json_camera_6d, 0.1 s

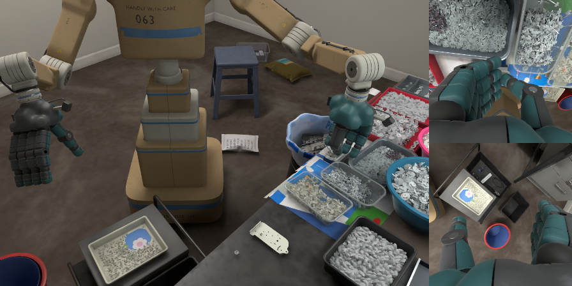R -447 53 948, 23 92 30, -24 36 -90, 156, tips 0 -96 181, 43 93 184, 14 93 184, -14 93 184, -43 93 184. L 391 10 1044, 0 77 63, -69 46 -56, 0, tips 0 13 181, 43 -8 184, 14 -8 184, -14 -8 184, -43 -8 184. Camera 1457, 0 -78 -63
{"right": {"position": [-0.447, 0.053, 0.948], "rotation": [0.942, -0.134, -0.307, -0.243, 0.358, -0.902], "gripper": 0.156, "thumb": [0.000, -0.096, 0.181], "index": [0.043, 0.093, 0.184], "middle": [0.014, 0.093, 0.184], "ring": [-0.014, 0.093, 0.184], "little": [-0.043, 0.093, 0.184]}, "left": {"position": [0.391, 0.010, 1.044], "rotation": [0.725, 0.434, -0.535, -0.689, 0.459, -0.561], "gripper": 0.000, "thumb": [0.000, 0.013, 0.181], "index": [0.043, -0.008, 0.184], "middle": [0.014, -0.008, 0.184], "ring": [-0.014, -0.008, 0.184], "little": [-0.043, -0.008, 0.184]}}

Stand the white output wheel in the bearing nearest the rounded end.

{"right": {"position": [-0.447, 0.053, 0.948], "rotation": [0.942, -0.135, -0.307, -0.243, 0.357, -0.902], "gripper": 0.156, "thumb": [0.000, -0.096, 0.181], "index": [0.043, 0.093, 0.184], "middle": [0.014, 0.093, 0.184], "ring": [-0.014, 0.093, 0.184], "little": [-0.043, 0.093, 0.184]}, "left": {"position": [0.391, 0.012, 1.045], "rotation": [0.724, 0.435, -0.535, -0.690, 0.459, -0.560], "gripper": 0.000, "thumb": [0.000, 0.007, 0.179], "index": [0.043, -0.006, 0.183], "middle": [0.014, -0.006, 0.183], "ring": [-0.014, -0.006, 0.183], "little": [-0.043, -0.006, 0.183]}}
